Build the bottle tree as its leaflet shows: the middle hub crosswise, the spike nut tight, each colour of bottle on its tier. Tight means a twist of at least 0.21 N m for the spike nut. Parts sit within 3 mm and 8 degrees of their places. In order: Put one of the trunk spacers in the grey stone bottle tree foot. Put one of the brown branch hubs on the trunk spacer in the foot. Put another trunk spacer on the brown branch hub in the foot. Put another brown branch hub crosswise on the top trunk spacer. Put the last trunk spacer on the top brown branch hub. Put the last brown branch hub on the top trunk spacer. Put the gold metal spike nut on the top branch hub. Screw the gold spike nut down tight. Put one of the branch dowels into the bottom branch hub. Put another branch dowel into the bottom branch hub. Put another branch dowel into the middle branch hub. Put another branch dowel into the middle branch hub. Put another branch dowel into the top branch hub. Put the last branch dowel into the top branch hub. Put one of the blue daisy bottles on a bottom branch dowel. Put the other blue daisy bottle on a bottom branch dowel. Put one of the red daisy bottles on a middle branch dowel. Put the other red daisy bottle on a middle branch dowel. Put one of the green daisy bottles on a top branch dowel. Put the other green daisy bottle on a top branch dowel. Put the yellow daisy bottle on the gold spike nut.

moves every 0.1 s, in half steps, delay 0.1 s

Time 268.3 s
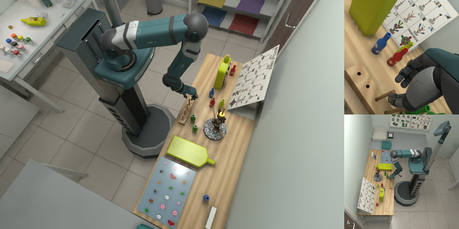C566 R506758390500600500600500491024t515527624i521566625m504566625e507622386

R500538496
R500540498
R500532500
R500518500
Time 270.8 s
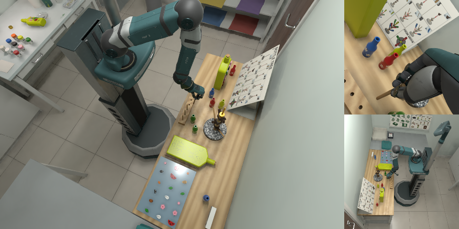C566 R518748385486599499599514492000t515539625i521554626m504548625e501607384

R606424458500496534500
R606428456500492534500
R606434452500488536500
R607442450502484536500
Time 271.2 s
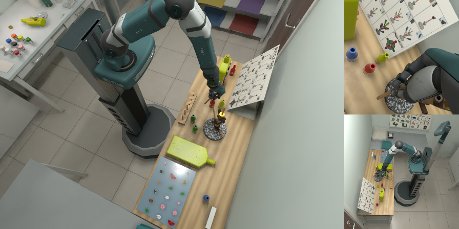C566 R540732376462593498593538496000t515540625i521554626m504548625e493594382

R605460448502476532500
R603480442503466529500
R595496443503462525500
R580508449504464521500
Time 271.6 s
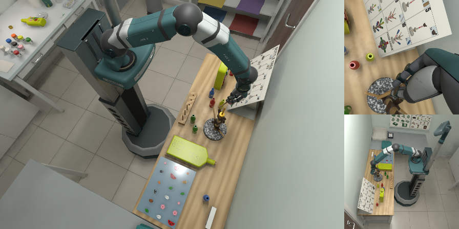C566 R561724364443581489580558514000t515540625i521554626m504548625e500607377

R566514453504466515500
R541520462503474508500
R515524474504484504500
R504516486502492502500
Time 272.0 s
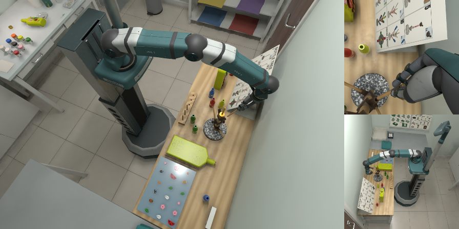C566 R572728354438575478568565532000t515540625i521554626m504548625e507633373

hold
Rt501504498m501500500
hold
hold
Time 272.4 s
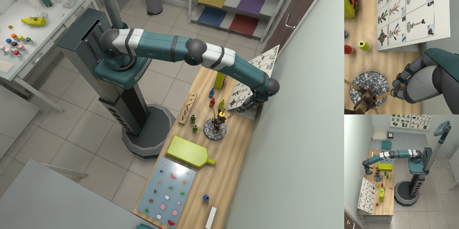C566 R573729353438575477567566534000t515540624i521554626m504549625e507638372

R498500500500504500500
R496500498500506500500
R496500498500508500500
R496500498500510500500
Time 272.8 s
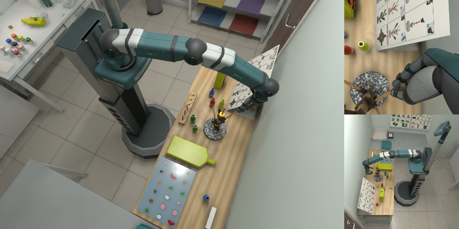C566 R572729353437575479568566532000t516540624i521554626m505549625e507638372

R496502498500510500500
R494502499500510500500
R496502500
R498504498500504500500
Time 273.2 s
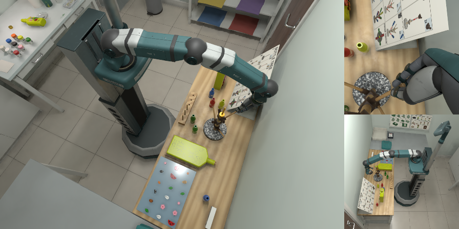C566 R571730353436575483570566527000t516540624i521554626m505549625e507637371

R498508498
R498508498500500500500
R498508498
R496508498
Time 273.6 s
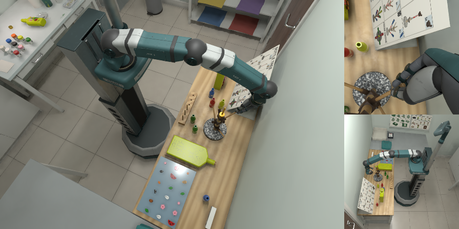C566 R571731353436575483570566526000t516540624i521554626m505549625e507637371

R498508498
R496512498
R492518497
R488520497
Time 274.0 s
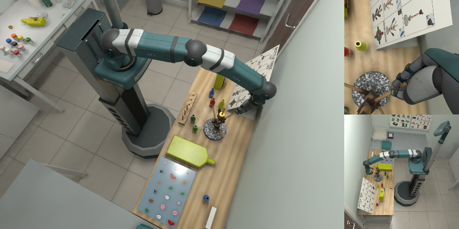C566 R571733352436575483570566526000t516540624i521554626m505548625e507638371

R482520496
R479520493
R485516494
R492508497
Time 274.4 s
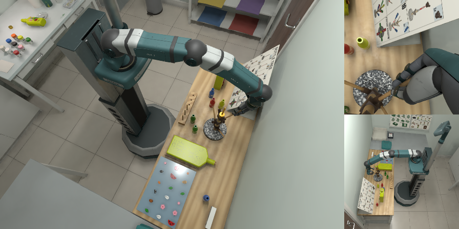C566 R568737351436575483570566526000t516541624i521554626m505548625e506637370

Rt499503500m500499500
hold
hold
R502496500
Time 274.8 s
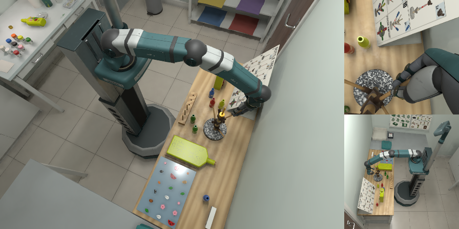C566 R567737351436575483570566526000t516541624i521554625m504548625e506637370

R508492503500498500500
R512488503
R512488503
hold
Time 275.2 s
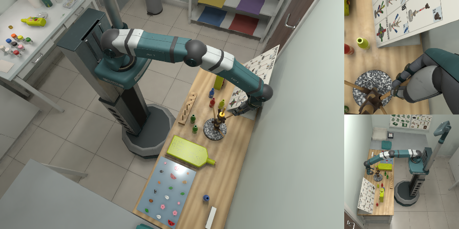C566 R569736352436575483570566527000t516540625i521554625m504548625e506638370

R502498500
hold
hold
R494498501
R490496501
